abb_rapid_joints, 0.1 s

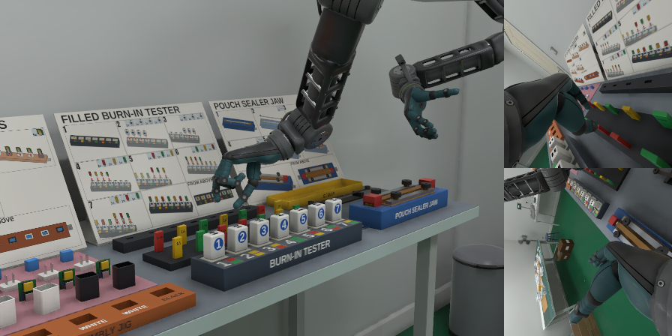R joints -53 16 -16 126 63 -88 18, -13 -20 257, -84 54 2, 38 62 -68, 96, tips 15 -12 123, 21 106 124, 4 106 125, -13 107 122. L joints 9 63 -74 105 -30 -76 118, 352 412 103, 23 33 -91, -82 -43 -37, 15, tips 15 -26 124, 15 -67 125, 6 -44 74, -10 -40 66. Torso joints 593. Base. Camera -150 1523 391, 37 -91 -18, -93 -37 0
T_ROB_R: MoveAbsJ [-52.7,15.8,-16.0,126.0,62.6,-87.8,18.3], vmax, fine, tool0;
T_ROB_R: g_MoveTo 96.0;
T_ROB_R: Set_thumb [14.9,-12.1,123.1];
T_ROB_R: Set_index [21.1,105.7,124.2];
T_ROB_R: Set_middle [3.9,106.4,125.3];
T_ROB_R: Set_ring [-12.5,106.7,121.6];
T_ROB_L: MoveAbsJ [9.3,62.7,-74.2,105.1,-30.1,-75.9,117.9], vmax, fine, tool0;
T_ROB_L: g_MoveTo 14.6;
T_ROB_L: Set_thumb [15.0,-25.7,124.3];
T_ROB_L: Set_index [15.0,-67.2,125.4];
T_ROB_L: Set_middle [6.3,-43.5,74.4];
T_ROB_L: Set_ring [-10.1,-40.5,66.2];
Set_torso [593.5];
Set_base [0.0,0.0,0.0];

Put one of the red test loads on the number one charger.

T_ROB_R: Set_thumb [14.9,-12.0,123.1];
T_ROB_R: Set_index [21.1,105.6,124.2];
T_ROB_R: Set_middle [3.9,106.3,125.3];
T_ROB_R: Set_ring [-12.6,106.7,121.6];
T_ROB_L: MoveAbsJ [10.9,62.8,-70.1,102.2,-20.2,-72.6,118.9], vmax, fine, tool0;
T_ROB_L: g_MoveTo 14.7;
T_ROB_L: Set_thumb [15.1,-25.4,124.3];
T_ROB_L: Set_index [14.8,-67.5,125.4];
T_ROB_L: Set_middle [5.4,-43.4,74.5];
T_ROB_L: Set_ring [-10.0,-40.5,66.5];
Set_base [0.1,0.2,0.0];
